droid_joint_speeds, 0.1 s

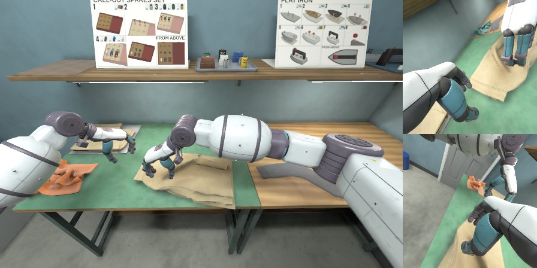R joints 100 24 -85 104 76 -55 -1, 624 167 892, 0 0 -100, 18 98 0, 59, tips 21 19 153, 30 98 154, 6 98 154. L joints 56 52 -18 103 70 -75 -16, 724 362 905, 0 -1 -100, -78 63 -1, 60, tips 21 -18 153, 30 -98 154, 6 -98 155. Torso joints 435. Base. Head 0 37. Camera 224 0 1403, 80 0 -60, 0 -100 0

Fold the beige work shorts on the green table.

[0.02, -0.25, 0.01, -0.32, 0.11, -0.06, -0.21, 0.50, 0.000, 0.000, 0.000, 0.000, 0.000, 0.000, 0.000, 0.000, 0.000, 0.29, -0.19, -0.20, -0.34, 0.18, -0.16, -0.59, 0.49, 0.000, 0.000, 0.000, 0.000, 0.000, 0.000, 0.000, 0.000, 0.000, 0.000, 0.000, 0.000, 0.00, 0.00, 0.00]
